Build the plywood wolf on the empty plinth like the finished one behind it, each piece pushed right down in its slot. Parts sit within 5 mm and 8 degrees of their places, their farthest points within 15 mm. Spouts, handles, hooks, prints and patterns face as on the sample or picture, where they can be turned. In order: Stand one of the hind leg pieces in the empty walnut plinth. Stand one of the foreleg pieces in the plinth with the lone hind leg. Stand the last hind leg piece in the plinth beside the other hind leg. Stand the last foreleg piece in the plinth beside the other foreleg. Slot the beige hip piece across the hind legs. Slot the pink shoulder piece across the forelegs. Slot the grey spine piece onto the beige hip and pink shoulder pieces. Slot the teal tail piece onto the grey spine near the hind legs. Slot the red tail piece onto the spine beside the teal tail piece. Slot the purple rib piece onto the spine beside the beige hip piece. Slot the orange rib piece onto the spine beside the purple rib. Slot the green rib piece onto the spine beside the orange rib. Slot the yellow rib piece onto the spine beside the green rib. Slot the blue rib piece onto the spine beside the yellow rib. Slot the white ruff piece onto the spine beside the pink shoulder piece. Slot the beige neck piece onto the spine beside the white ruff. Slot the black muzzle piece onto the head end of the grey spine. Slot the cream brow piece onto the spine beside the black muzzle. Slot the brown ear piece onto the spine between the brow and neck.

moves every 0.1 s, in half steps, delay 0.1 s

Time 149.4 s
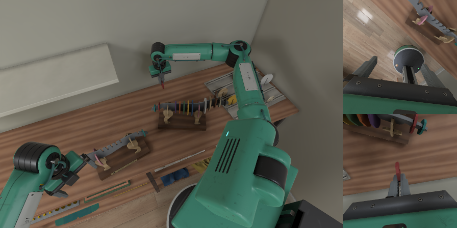C556 R476689429498600505407500464005e573636422 L418656286500600500561500579110e408621196

R435476417501486502500
R442480408501488502500
R456484404498490501500
R462484398497492499500e441484484
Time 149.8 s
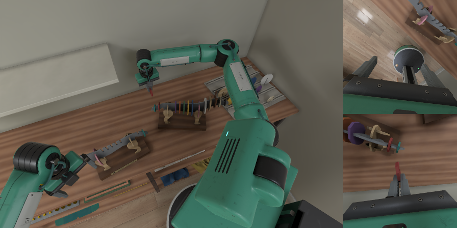C556 R462684411497600506411499454005e558633420 L418656285500600500561500579110e408621196

R469488394497494499500e443484483
R472490392496496497500e442488481
R475494393495496498500e441492479
R476496395495496498500
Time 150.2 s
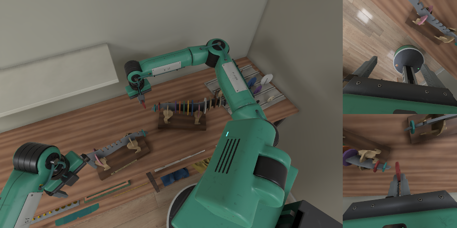C556 R454682388498600503413500451005e546629416 L418656285500600500561500579110e408621196

R476500395497496499500
R478508399497496499500
R482520415497496499500
R485532438497496499500
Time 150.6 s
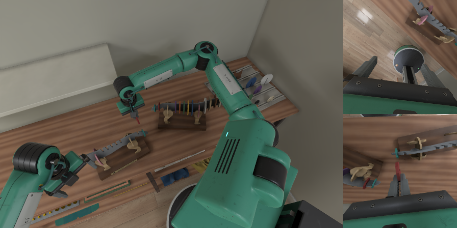C556 R449683365499600501415500448005e533628411 L418656285500600500561500579110e408621196

R494538467
R502536490
R504520500
R503504501
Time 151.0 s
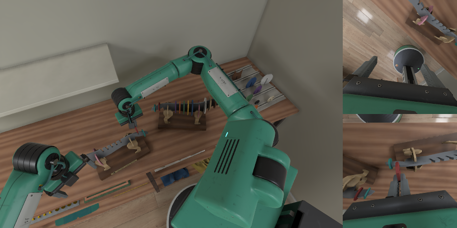C556 R447691359500600500415500447005e527632408 L417656285500600500561500579110e408621196

hold
hold
hold
hold
R505500502e499494498
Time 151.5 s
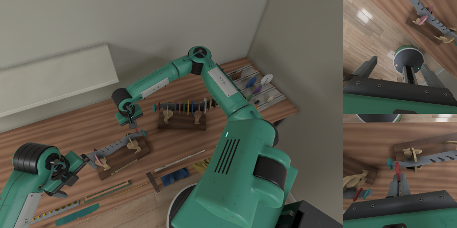C556 R447691359499600500415499447005e527632408 L418656285500600500561500579110e408621196

hold
R505498502
hold
R503498501
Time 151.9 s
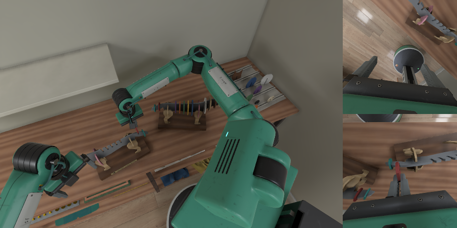C556 R448692359499600500415499447005e527631408 L418656285500600500561500579110e408621196

hold
R502500499
R504504498500502500500
R504506500
R503508501
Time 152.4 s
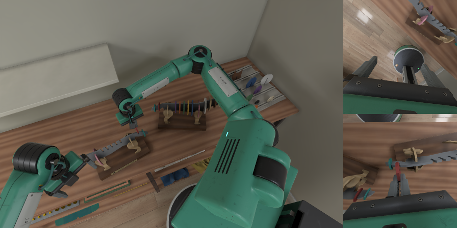C556 R448692359499600500415500447005e527631408 L418656285500600500561500579110e408621196

R503508501
R502512499
R504518498
R504524498
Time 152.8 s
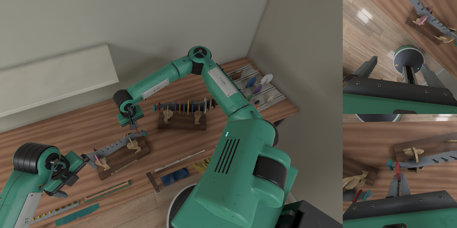C556 R448694359499600500415500448005e527633409 L418656285500600500561500579110e408621196

R504530500
R503538501
R504542503
R504540503
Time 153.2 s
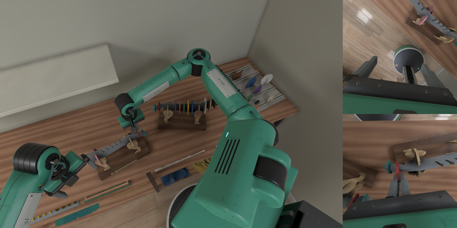C556 R447701359499600500415499448005e526637409 L418656285500600500561500579110e408621196

R504530503
R503516501
hold
hold
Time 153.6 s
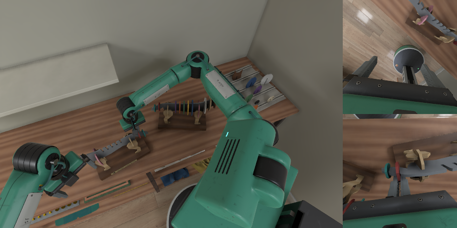C556 R447706359499600500415499448005e526639409 L417656285500600500561500579110e408621196

hold
R502500499500500500510
R502500499500500500507
hold
hold
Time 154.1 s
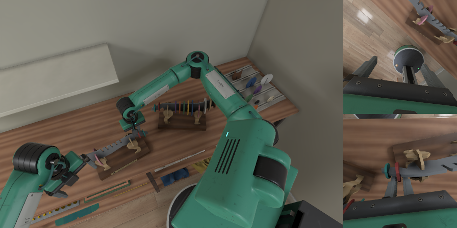C556 R447706359499600500415499448013e526639409 L418656285500600500561500579110e408621196

R504494500
R504478500
R503462501
R503458501
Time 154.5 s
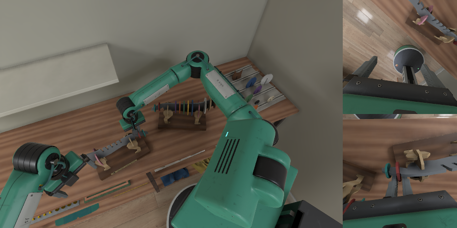C556 R448704359499600500415499448012e526638409 L418656285500600500561500579110e408621196

R506462503500502500500
R523472513498506501500
R543480525498510501500
R566484540499514498500e562490528
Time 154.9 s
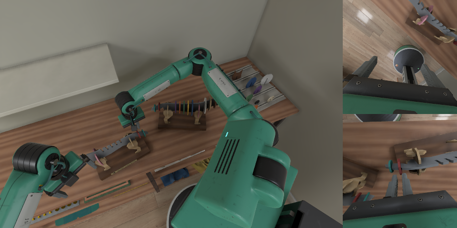C556 R449697360499600499414499449012e529635410 L417656285501600500561500579110e408621196

R583484549499518498510e580488532
R589486552497522499500
R593486555497522499500
R594488557499522498500
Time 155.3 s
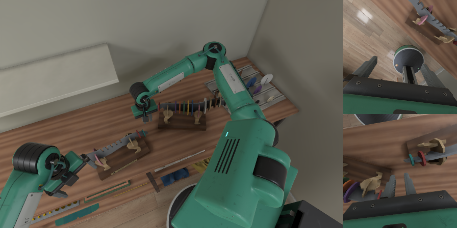C556 R465694370499600498408499461022e547633417 L418656285501600500561500579110e408621196

R593488555499522498500
R593490555499522498500e609504513
R593490555499522498500
R594492554499522498500
